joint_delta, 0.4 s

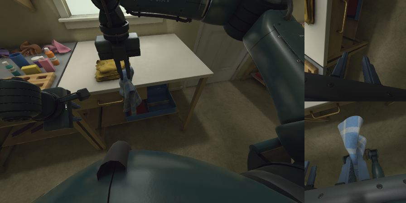R joints 107 14 -91 87 -73 95 73, 445 -7 990, 0 0 -100, 0 -100 0, 12. L joints 113 54 -116 138 62 -73 0, 404 184 890, 50 0 -86, -86 0 -50, 33. Torso joints 302. Base. Head -14 49. Camera 105 -19 1227, 64 -16 -75, -24 -97 0

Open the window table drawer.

R505596504563502516470495 L399405460438304522613500 B500500500 E499500
